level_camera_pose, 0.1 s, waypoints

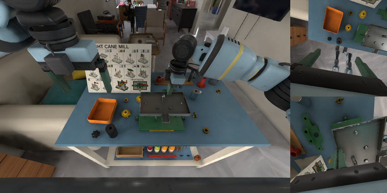R 118 358 353, -8 100 -1, 0 -1 -100, 3. L -164 202 214, 0 100 0, 100 0 0, 110. Base. Head 0 48. Camera 510, 0 74 67, 100 0 0
R529589338492600499500499400003 L459551304500600500600500500110 B500500500 E500500

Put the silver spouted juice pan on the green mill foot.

R530589338492600498500498400000 L459550303500600500600500500110 E500497
